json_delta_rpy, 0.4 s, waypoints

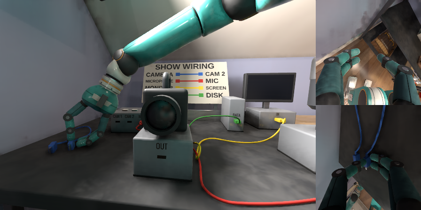R 582 37 805, 1 55 -84, 2 -84 -55, 8, tips 0 -13 145, 12 12 147, -12 12 147. L 237 236 547, 68 -18 -72, 23 -87 44, 40, tips 0 29 145, 12 -28 146, -12 -28 146. Base. Camera 177 -33 934, 93 -35 -12, -35 -94 0

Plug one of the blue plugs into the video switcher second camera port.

{"right": {"position": {"x": -1.4, "y": 10.3, "z": -4.8}, "rotation": {"roll": -7.4, "pitch": -0.1, "yaw": 0.0}, "grip": 0.14, "thumb": {"thumb_x": 0.0, "thumb_y": -5.4, "thumb_z": 1.0}, "index": {"index_x": 0.0, "index_y": 3.4, "index_z": 0.0}, "middle": {"middle_x": 0.0, "middle_y": 3.4, "middle_z": 0.0}}, "left": {"position": {"x": 0.2, "y": 0.2, "z": -0.2}, "thumb": {"thumb_x": 0.0, "thumb_y": -0.1, "thumb_z": -0.5}, "index": {"index_x": 0.0, "index_y": 0.3, "index_z": 0.1}, "middle": {"middle_x": 0.0, "middle_y": 0.0, "middle_z": 0.4}}, "base": {"forward": 0.0, "left": 0.1, "turn_left": 0.0}}
